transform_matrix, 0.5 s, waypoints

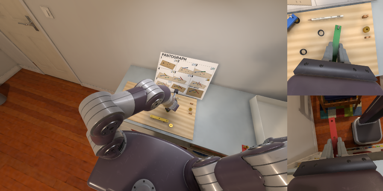R 149 -480 120, -53 -1 -84, -1 100 0, 19. L 453 -40 85, 46 -12 -88, -32 -95 -4, 19. Base. Head 19 57. Camera 8 20 840, 51 18 -84, 33 -95 0
right matrix: -0.845 -0.014 -0.535 0.149 -0.012 1.000 -0.007 -0.480 0.535 0.001 -0.845 0.120; gripper: 0.019
left matrix: 0.828 -0.324 0.458 0.453 -0.302 -0.945 -0.123 -0.040 0.473 -0.036 -0.880 0.085; gripper: 0.019
base: 0.000 0.000 0.000
head: 0.332 0.996

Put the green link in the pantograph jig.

right matrix: -0.846 -0.016 -0.533 0.149 -0.014 1.000 -0.007 -0.480 0.533 0.001 -0.846 0.120; gripper: 0.000
left matrix: 0.501 -0.780 0.375 0.482 -0.622 -0.626 -0.471 0.053 0.602 0.003 -0.799 0.073; gripper: 0.000
